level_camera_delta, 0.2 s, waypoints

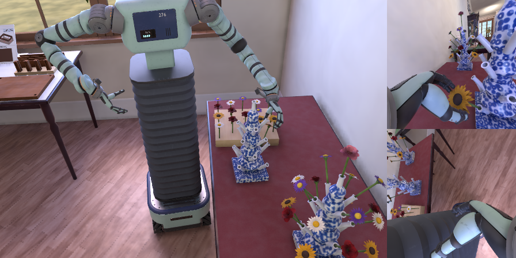R -387 780 1286, 86 22 45, 7 84 -54, 81, tips 13 -10 103, 18 89 104, 3 90 105. L 316 896 1194, -40 78 -48, -64 13 76, 51, tips 13 -5 105, 20 -69 105, 5 -69 105. Base. Camera 1781, -4 60 80, 100 6 0

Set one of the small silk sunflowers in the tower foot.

R500500500t500500500 L494512494500500500485t500487500i499506499m500506499 B500500500
